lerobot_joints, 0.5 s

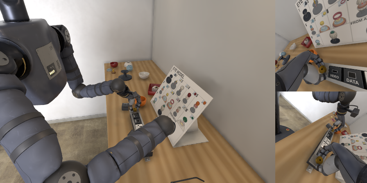R joints 45 34 -60 85 89 -72 -68, 482 -108 62, 0 0 -100, -23 97 0, 24, tips 15 27 124, 24 67 125, 6 65 125, -10 40 66, -21 39 60. L joints 4 9 -29 115 -27 -102 67, 443 175 62, 0 0 -100, -70 -71 0, 23, tips 15 -26 124, 24 -65 125, 7 -64 125, -10 -40 66, -21 -39 59. Torso joints 774. Base. Camera 416 -594 610, 5 87 -49, 100 -6 -1
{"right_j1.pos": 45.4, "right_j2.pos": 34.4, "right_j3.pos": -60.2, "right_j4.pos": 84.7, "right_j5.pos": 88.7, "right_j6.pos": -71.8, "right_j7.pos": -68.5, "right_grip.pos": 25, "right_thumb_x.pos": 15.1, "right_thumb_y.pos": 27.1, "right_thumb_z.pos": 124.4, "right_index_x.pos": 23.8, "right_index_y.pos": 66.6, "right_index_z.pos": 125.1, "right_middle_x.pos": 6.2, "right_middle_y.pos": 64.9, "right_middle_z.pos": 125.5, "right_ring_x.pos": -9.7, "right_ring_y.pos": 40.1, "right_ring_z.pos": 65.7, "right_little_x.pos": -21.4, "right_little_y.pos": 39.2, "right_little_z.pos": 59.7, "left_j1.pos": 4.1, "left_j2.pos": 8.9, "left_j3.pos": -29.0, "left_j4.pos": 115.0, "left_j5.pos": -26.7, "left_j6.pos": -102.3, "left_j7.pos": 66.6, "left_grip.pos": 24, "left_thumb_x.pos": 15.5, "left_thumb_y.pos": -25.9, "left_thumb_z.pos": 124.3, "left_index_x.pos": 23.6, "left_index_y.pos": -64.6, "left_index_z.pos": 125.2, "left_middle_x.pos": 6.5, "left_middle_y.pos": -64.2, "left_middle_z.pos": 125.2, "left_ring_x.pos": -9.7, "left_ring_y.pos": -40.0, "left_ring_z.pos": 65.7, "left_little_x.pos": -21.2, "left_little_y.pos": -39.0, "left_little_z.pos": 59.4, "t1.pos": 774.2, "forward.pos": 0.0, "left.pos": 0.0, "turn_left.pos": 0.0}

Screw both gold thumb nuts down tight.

{"right_j1.pos": 31.7, "right_j2.pos": 40.5, "right_j3.pos": -54.4, "right_j4.pos": 106.2, "right_j5.pos": 47.5, "right_j6.pos": -55.8, "right_j7.pos": 1.3, "right_grip.pos": 5, "right_thumb_x.pos": 17.3, "right_thumb_y.pos": 44.9, "right_thumb_z.pos": 118.9, "right_index_x.pos": 22.9, "right_index_y.pos": 55.6, "right_index_z.pos": 122.5, "right_middle_x.pos": 5.3, "right_middle_y.pos": 56.0, "right_middle_z.pos": 121.2, "right_ring_x.pos": -9.6, "right_ring_y.pos": 40.1, "right_ring_z.pos": 60.3, "right_little_x.pos": -19.9, "right_little_y.pos": 39.2, "right_little_z.pos": 55.3, "left_j1.pos": 2.7, "left_j2.pos": 32.4, "left_j3.pos": -28.3, "left_j4.pos": 121.7, "left_j5.pos": 11.5, "left_j6.pos": -73.3, "left_j7.pos": 32.1, "left_grip.pos": 6, "left_thumb_x.pos": 15.2, "left_thumb_y.pos": -42.1, "left_thumb_z.pos": 119.5, "left_index_x.pos": 22.3, "left_index_y.pos": -57.3, "left_index_z.pos": 122.7, "left_middle_x.pos": 5.5, "left_middle_y.pos": -57.2, "left_middle_z.pos": 122.2, "left_ring_x.pos": -9.6, "left_ring_y.pos": -40.0, "left_ring_z.pos": 59.8, "left_little_x.pos": -20.2, "left_little_y.pos": -40.0, "left_little_z.pos": 54.6, "t1.pos": 773.6, "forward.pos": 0.1, "left.pos": 0.0, "turn_left.pos": 0.0}
